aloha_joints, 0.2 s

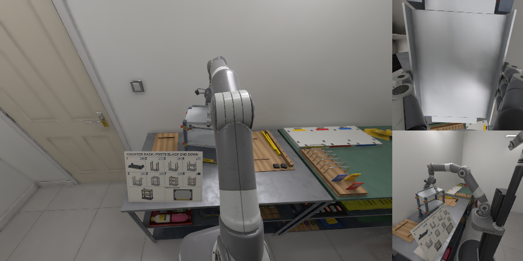R joints 1 31 -16 64 -18 98 -25, 699 -107 354, 8 4 -100, 93 -37 6, 152, tips 0 -107 166, 30 101 172, 0 101 171, -30 103 171. Torso joints 785. Base. Camera 24 137 805, 75 -17 -64, -22 -97 0
[0.024, 0.550, -0.278, 1.116, -0.318, 1.714, -0.428, 1.00, 0.000, -0.107, 0.166, 0.030, 0.101, 0.172, 0.000, 0.101, 0.171, -0.030, 0.103, 0.171, 0.785, 0.000, 0.000, 0.000]

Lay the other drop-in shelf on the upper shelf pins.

[0.023, 0.555, -0.278, 1.104, -0.321, 1.722, -0.428, 1.00, 0.000, -0.085, 0.177, 0.030, 0.092, 0.176, 0.000, 0.090, 0.176, -0.030, 0.090, 0.177, 0.785, 0.000, 0.000, 0.000]
